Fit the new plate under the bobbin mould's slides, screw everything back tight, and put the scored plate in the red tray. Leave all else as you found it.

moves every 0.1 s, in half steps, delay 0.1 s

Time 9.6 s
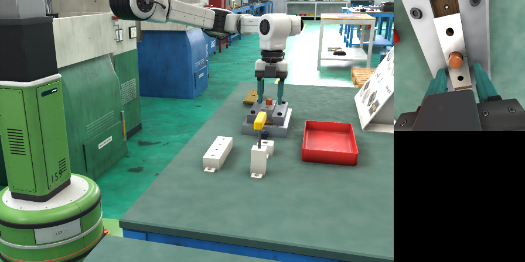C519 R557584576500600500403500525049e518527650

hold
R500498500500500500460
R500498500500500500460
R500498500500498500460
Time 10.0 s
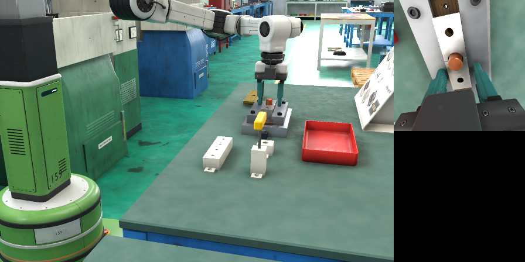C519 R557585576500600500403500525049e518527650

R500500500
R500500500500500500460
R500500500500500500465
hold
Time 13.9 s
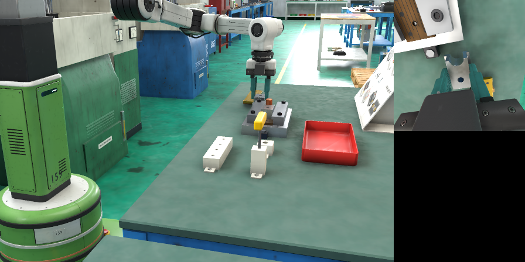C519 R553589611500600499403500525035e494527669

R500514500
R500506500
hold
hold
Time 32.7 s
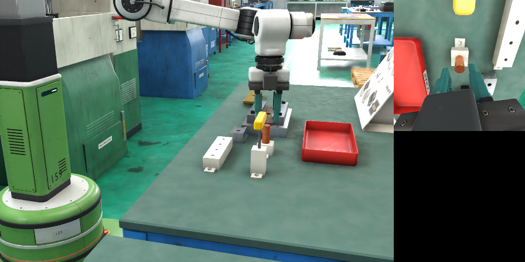C519 R545577510500600500400500500034e543523592

R496462484500462500500
R494464482500460500540
R492466476500462500540
R492470472500462500540e503480468
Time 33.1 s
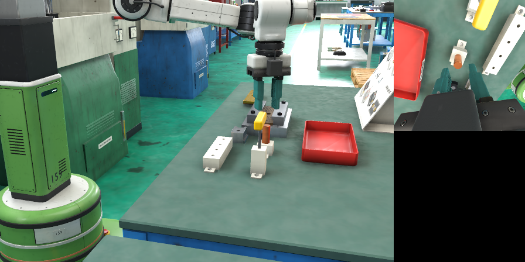C519 R544568506500600500404500471034e543520588

R493474466500462500540e501482462
R493478464500462500540e501484464
R491482460500462500540
R489484456500462500536
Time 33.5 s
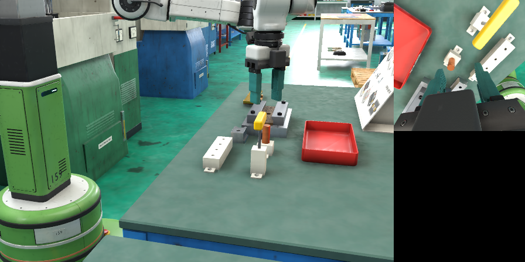C519 R542562499500600500416500445058e543517581

R487484452500462500500
R489486452500462500500
R489488452500462500500
R489488452498462500500
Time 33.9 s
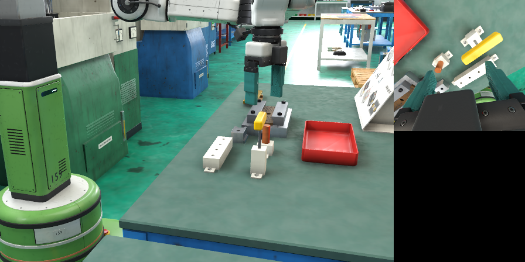C519 R540560491500600500433500426090e542515570

R489494456498462500500
R491504464500462500500
R494518476500464500500e492506476
R496526486500468498500e496506492
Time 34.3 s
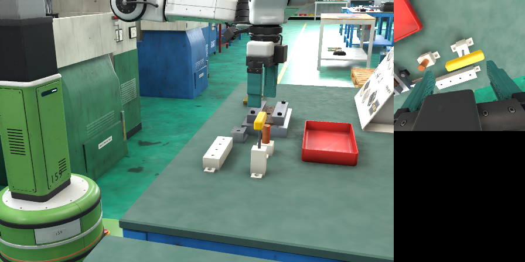C519 R537558480500600500460500408094e540515561

R498518494500480500500e498506498
hold
R500500500
hold
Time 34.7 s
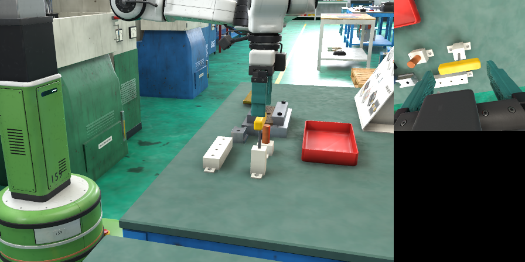C519 R537562478500600500475500403094e539516560

hold
hold
R498510502
R496524502
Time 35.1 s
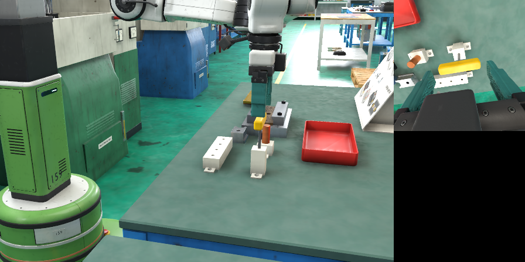C519 R537562478500600500475500403094e539516559

R498530502500498498500
R500528502
R500528500
R500526500
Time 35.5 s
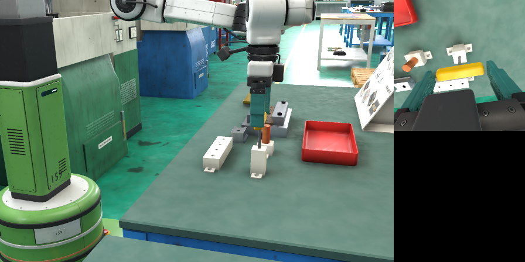C519 R537569478500600500476500403094e539519560

R498514500
hold
R500500500
R500500500500500500460
R500500500500500500460
R500498500500500500460
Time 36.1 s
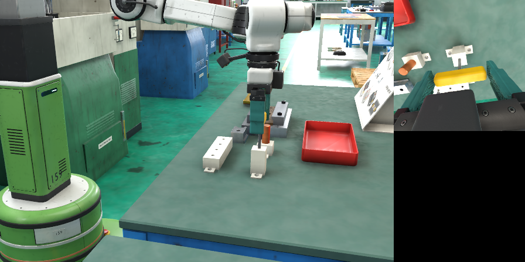C519 R537572478500600500476500403094e539521560

hold
hold
R498500500500500500460
R498500500500500500490
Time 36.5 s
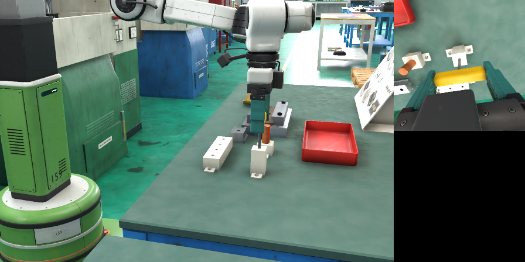C519 R537571478500600500476500403084e539521560

R500500500500500502490
R500500500500500502490
hold
hold
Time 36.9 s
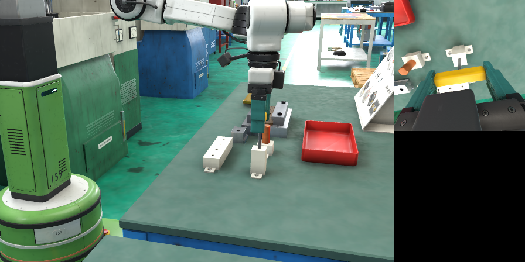C519 R537571478500600500476500403083e538521560

hold
hold
R498478500
R498454500
R498436500
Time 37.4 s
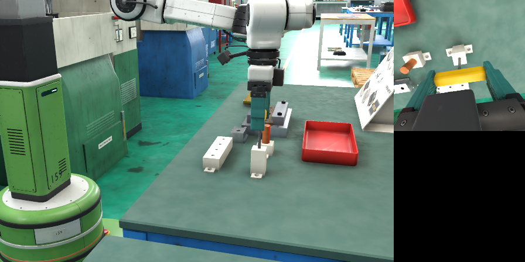C519 R537568478500600500476500403083e539521560

R500434500e504458498
R500438500
R498448500500500500500
R500470500
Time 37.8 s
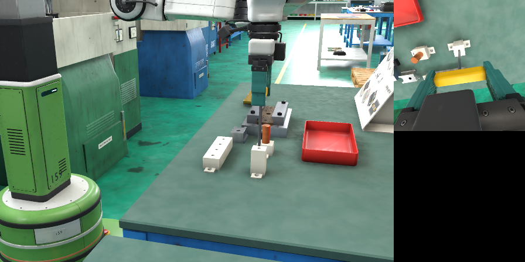C519 R537555478500600500476500403083e539513559

hold
hold
hold
R502480510500516500500e506470514
R508464526500534500500e510458526
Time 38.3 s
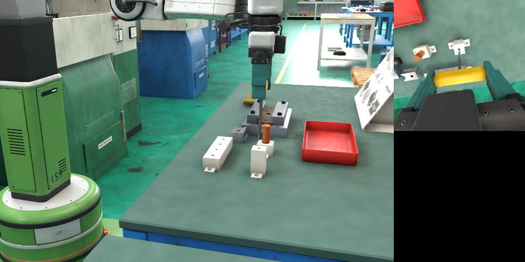C519 R537553478500600500476500403083e539511559

R517470556500540500500e515478554
R527490582500538500500
R532502601500538500500
R532502607500538502500
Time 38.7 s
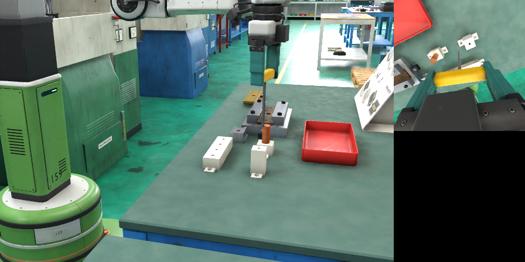C519 R539548487500600500454500411083e542506570

R532504609502538502500
R534504609502538500500
R532502607502538500500
R532502607500538500500e488462610
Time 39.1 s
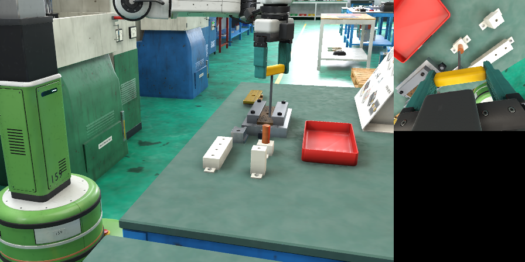C519 R548549512500600500428500431083e544510593

R534502607500538500500e480460610
R534502609500538500500
R530508601502540500500
R528510590502540500500e473500576
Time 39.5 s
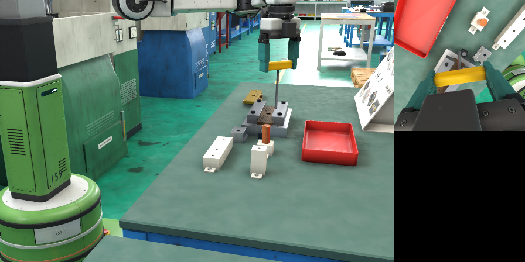C519 R555550536500600499411500454083e540507616

R519524560500538500500
R509532532500542500500
R504524512502566500500
R502508502500590500500
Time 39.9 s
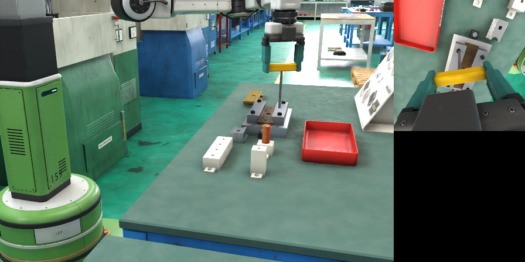C519 R560555549500600500401500483083e536509627

R500500498500602500500
R500498498500606498500
R500498500500606498500
R498498500500604500500
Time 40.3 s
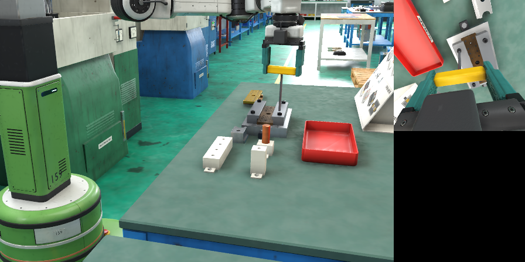C519 R560556550500600500415500553083e536511627

R498500500500604500500
R498500498500606500500e500494500
R498500500500606500500
R498498500500598500500
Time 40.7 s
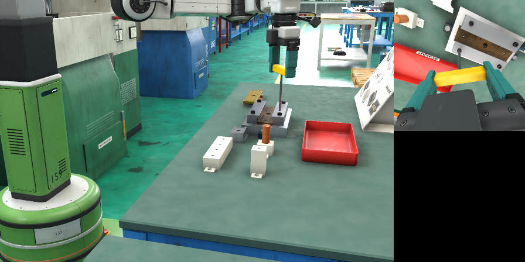C519 R560556550500600500477500597083e536511627

R500500500500560500500
R500498500500522500500
hold
hold
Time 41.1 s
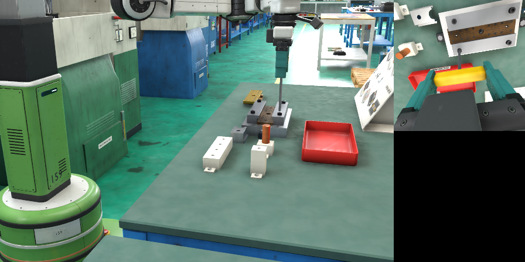C519 R560556550500600500524500597083e536511627

R500504500
R500508500
R500512500500492500500e500498500
R500512500500480500500
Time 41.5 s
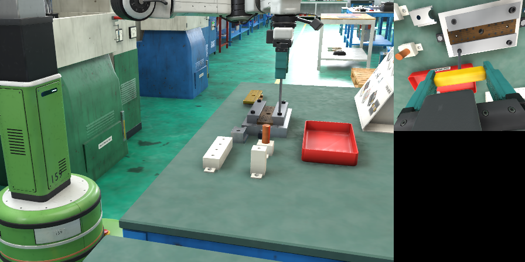C519 R560557550500600500524500597083e536512627

R500506500500446500500
R500502500500414500500
R500502500500400500500e500508498
R500502500500396500500
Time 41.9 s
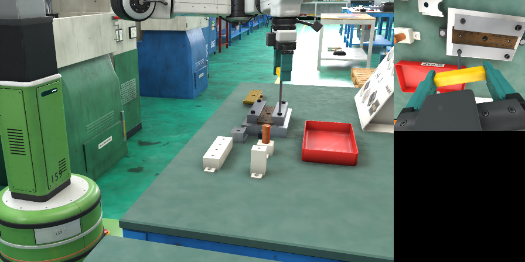C519 R560558550500600500487500599083e535512627

R500502500500396500500e500502500
R500502500500396500500e500494502
R500502500500396500500e500490502
R500502502500396500500
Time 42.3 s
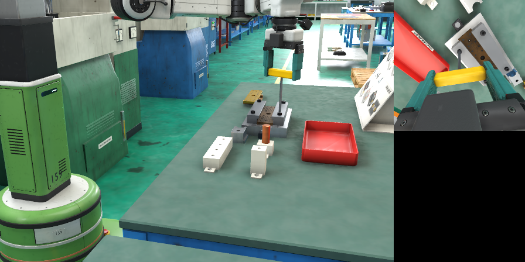C519 R560558550500600500428500569083e536512627

R500502502500396500500e500492500
R500502502500396500500e500488500
R500502500500396500500
R500502500500398500500e500502500
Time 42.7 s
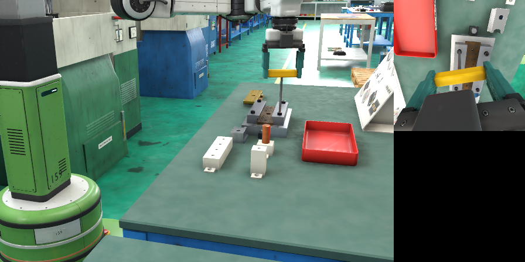C519 R560558550500600500400500498083e535511628

R500502500500398500500
R500502500500396500500e500504500
R498502500500396500500
R498502500500396500500e500502500
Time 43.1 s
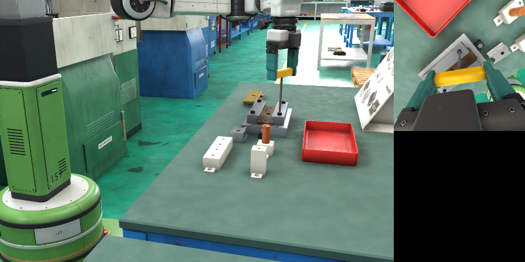C519 R560558550500600500437500423083e535511628

R498502500500398500500
R500502500500398500500
R500502500500396500500e498506504
R498502500498396500500
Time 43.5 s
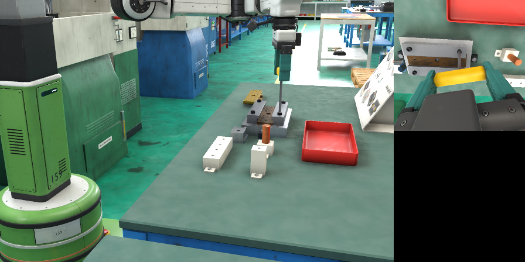C519 R560558550500600500499500400083e536512627

R498502500500396500500e500504500
R500502500500396500500
R500502500500398500500
R500502500500398500500e500504500
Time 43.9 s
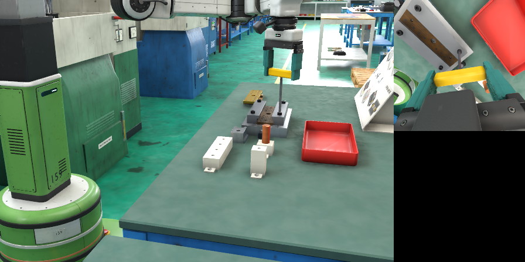C519 R560558550500600500576500435083e535513627

R500502500500396500500
R500500500500406500500
R500492500500452500500e500496500
R498482500500508500500e500472504
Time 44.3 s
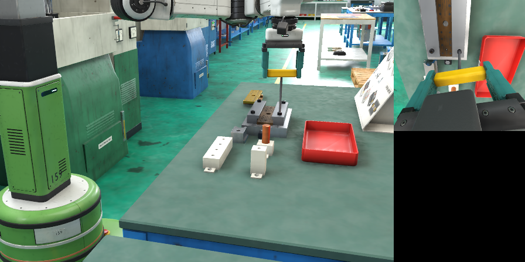C519 R560558550500600500600500504083e535515627

R498482500500560500500e502468500
R500494500500592500500e500488502
R500498500500604500500
R500498500500606500500
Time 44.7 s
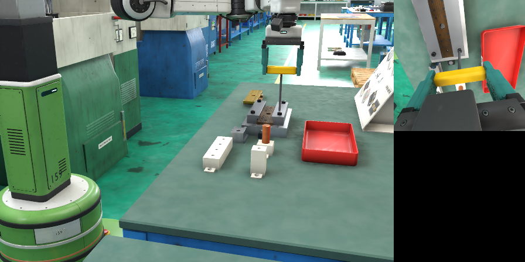C519 R560556550500600500598500479083e536510628

R500500500500608500500
R500498502500608500500
R500498502500608500500
R500500500500608500500
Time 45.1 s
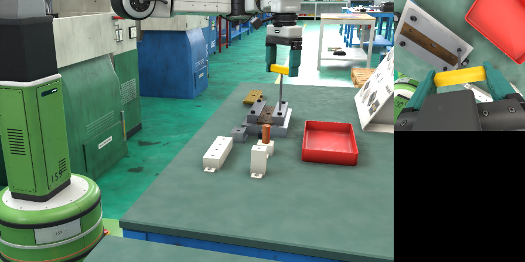C519 R560555550500600500545500411083e535511627

R500500500500608500500e500492502
R500498500500608500500
R500498500500608500500
R500498500500608500500e500498500
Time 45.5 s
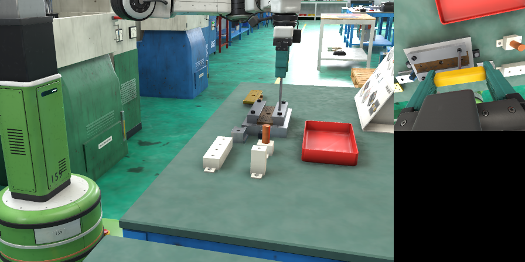C519 R560556550500600500466500406083e536511628

R500500500500608498500
R502498500500606498500e500496500
R500500498500606500500
R500498498500608500500
